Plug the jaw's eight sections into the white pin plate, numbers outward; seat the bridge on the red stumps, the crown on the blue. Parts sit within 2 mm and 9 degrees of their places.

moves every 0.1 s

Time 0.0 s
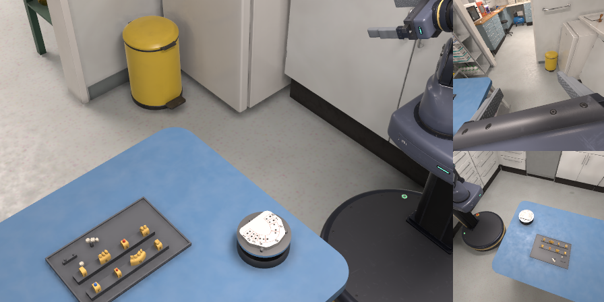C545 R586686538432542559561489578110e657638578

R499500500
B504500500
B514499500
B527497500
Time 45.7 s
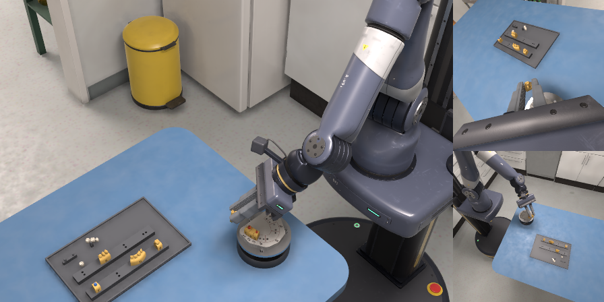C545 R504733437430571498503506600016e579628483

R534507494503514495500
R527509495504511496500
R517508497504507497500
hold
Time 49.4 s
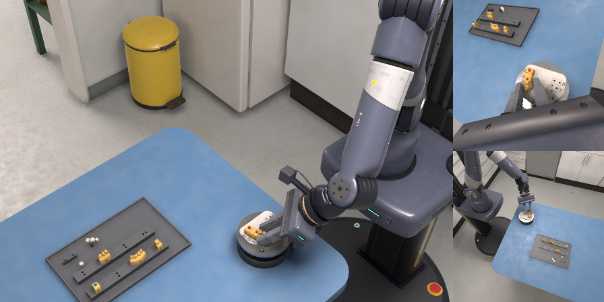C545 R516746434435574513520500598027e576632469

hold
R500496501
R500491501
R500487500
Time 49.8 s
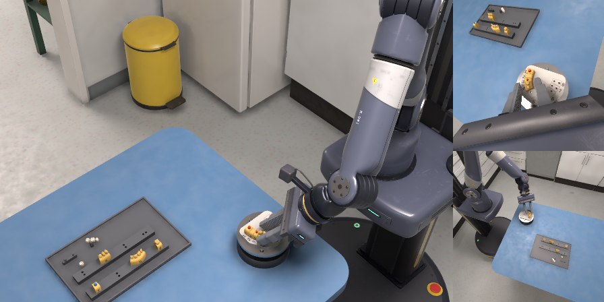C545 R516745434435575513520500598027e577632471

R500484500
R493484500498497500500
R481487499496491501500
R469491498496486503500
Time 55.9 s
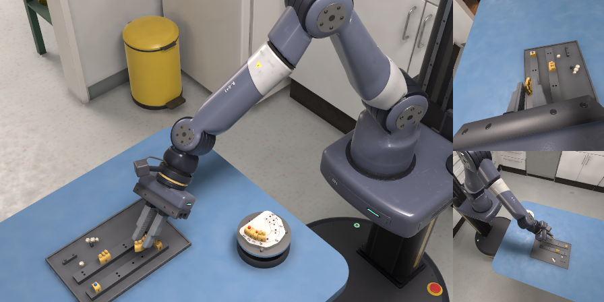C545 R458742429454570445422498563017e541643482

R538477505498501501500
R544481505498502501500
R547485505
R549490505499501500500
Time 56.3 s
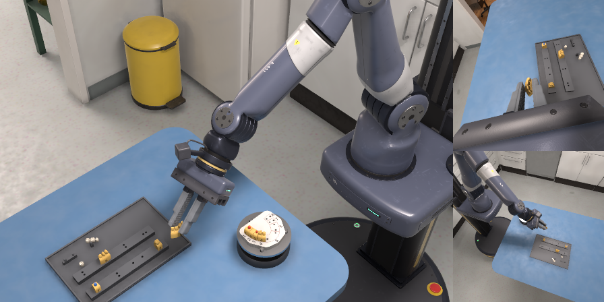C545 R478734431452568444423498564017e557633486

R550493506
R549495506
R549497506
R549500506501499499500
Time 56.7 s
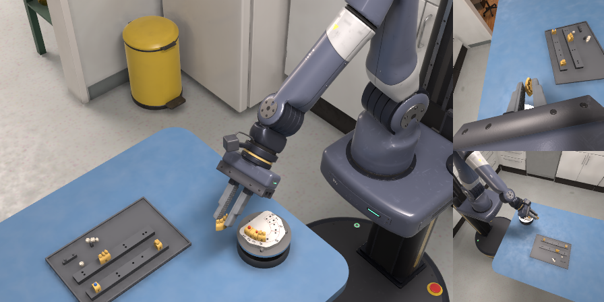C545 R499732433452568444424499565017e573628491

R549502506
R545504505502498498500
R538506504502497498500
R530508503502497498500
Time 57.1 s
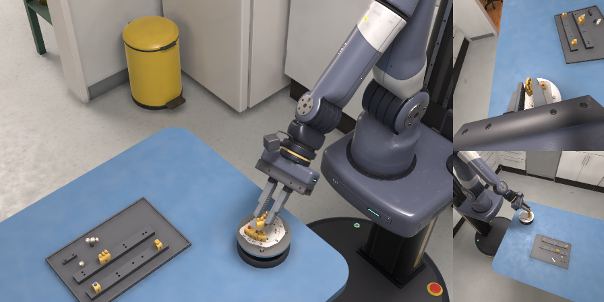C545 R518734435455570445422499562017e584625497

R522509503502498498500
R511506502
R503503500
R500501500
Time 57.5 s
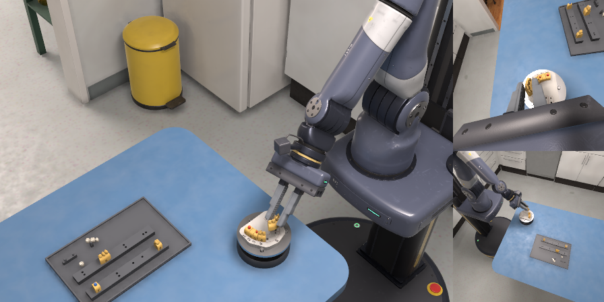C545 R522737435456571445421499561017e586625497

hold
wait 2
R499500500
hold
R499500500
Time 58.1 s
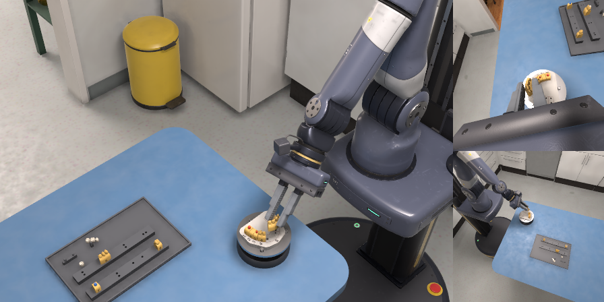C545 R522737435456571445421499561017e586625497

hold
hold
R500507500500501500500
R500514501500502500500
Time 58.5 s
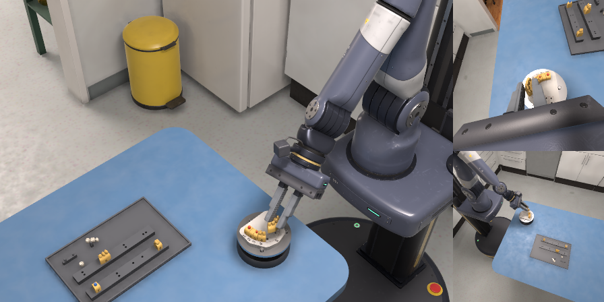C545 R522738435456571445421499562017e584625496

R499514501500502500500
R499509501
R500505500
R500503500
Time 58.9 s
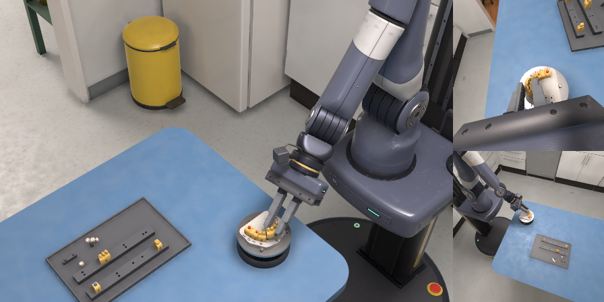C545 R522743435455571446422499563017e580626492

R499503500
R499503500
hold
hold
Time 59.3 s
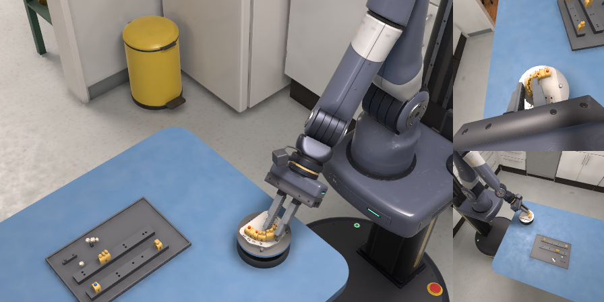C545 R522744435455572446422499563017e578627491

hold
R500504500
R500507500
R500506500
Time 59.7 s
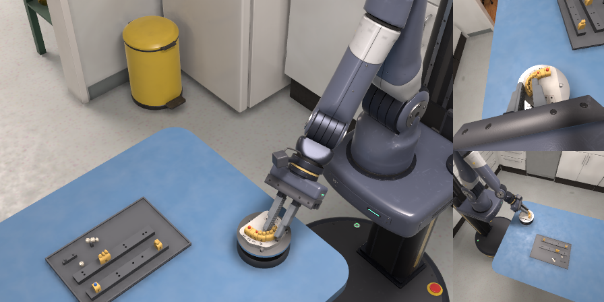C545 R522745435455571446422499563017e577627489

hold
hold
R500501500501500499510
R500501500501500499508
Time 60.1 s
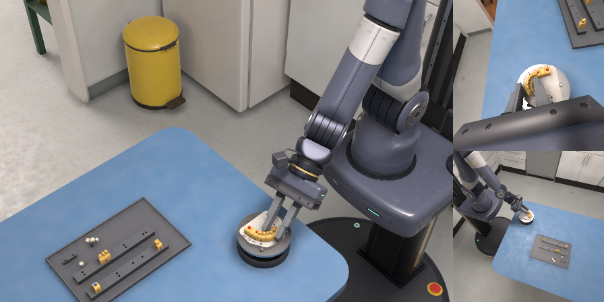C545 R521745435455572446422499563026e576627489

R500501500
hold
R500499501
R500494500
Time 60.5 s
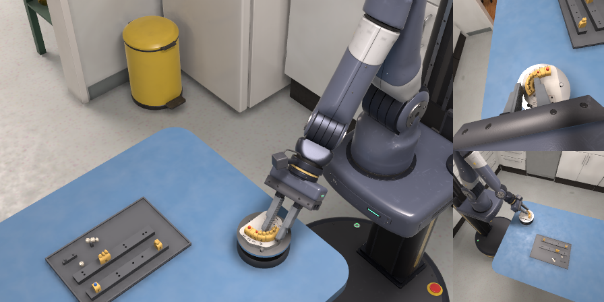C545 R522746435456572447422499563025e576627489

R500489500
R501485501
R498483501
R486486499498502501500
